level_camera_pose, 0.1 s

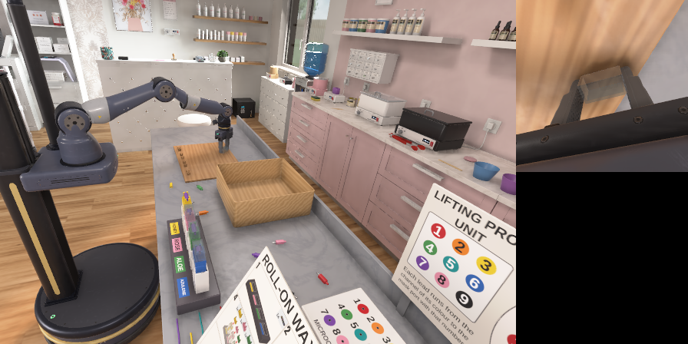R -151 620 1408, 0 100 0, 47 0 88, 49. Base. Camera 645, 3 47 88, 100 -7 0
R462655602500600500547500588049 B500500500

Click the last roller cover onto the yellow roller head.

R462652601500600500548500588038
